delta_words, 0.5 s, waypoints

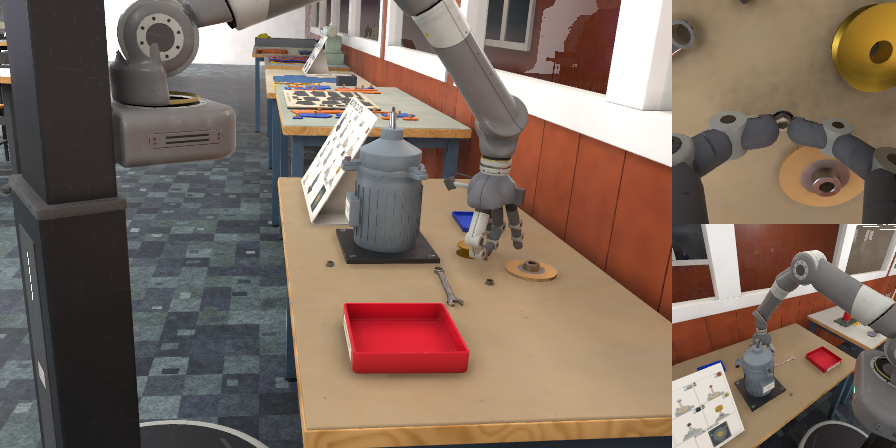R 323 457 1247, -1 100 0, 58 1 81, 6, tips 0 -16 158, 30 112 167, 0 13 160, -30 112 167. Base. Camera 488, 1 31 95, 100 -4 0

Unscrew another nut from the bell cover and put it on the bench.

R down 22 tipright 1 close 1i500500500r500500500 B500500499
